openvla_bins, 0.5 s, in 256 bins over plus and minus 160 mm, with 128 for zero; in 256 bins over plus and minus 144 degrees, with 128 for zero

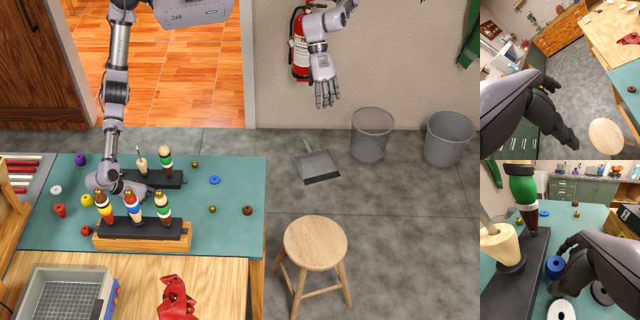R -372 124 1890, 14 21 97, 96 22 -19, 36, tips 15 11 124, 24 81 125, 5 43 74, -11 40 66, -27 38 60. L 254 -221 1616, 5 68 73, -20 -71 67, 96, tips 15 12 123, 26 -105 124, 5 -106 125, -16 -106 122, -40 -102 103. Base. Camera 1482, -5 -68 -73

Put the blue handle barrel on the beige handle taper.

128 128 128 128 128 128 70 128 132 128 128 122 128 128 128 128 128 128 128 128 128 128 128 128 128 128 128 128 255 128 128 128 128 128 128 128 128 128 128 128 128 128 128 128 128 128 128
